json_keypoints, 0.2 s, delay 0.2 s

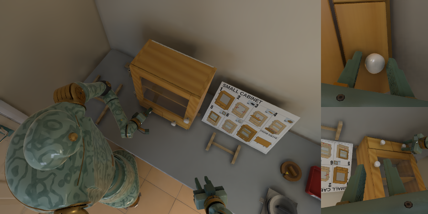R 534 -191 329, 2 66 -75, -100 5 2, 30. L 382 273 56, 66 62 -43, -50 -7 -87, 41. Base. Camera 363 -218 1181, 8 41 -91, 98 -20 -1
{"right": {"points": [532.3, -270.2, 418.4, 559.3, -191.8, 328.1, 509.5, -189.3, 329.2]}, "left": {"points": [302.4, 199.0, 107.6, 366.7, 271.0, 30.1, 396.8, 275.2, 82.8]}, "base": [0.0, 0.0, 0.000]}

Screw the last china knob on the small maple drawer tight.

{"right": {"points": [532.1, -269.7, 418.6, 559.1, -191.3, 328.3, 509.3, -188.8, 329.4]}, "left": {"points": [301.8, 200.1, 107.1, 385.2, 254.4, 33.5, 378.0, 293.6, 79.4]}, "base": [0.0, 0.1, 0.001]}
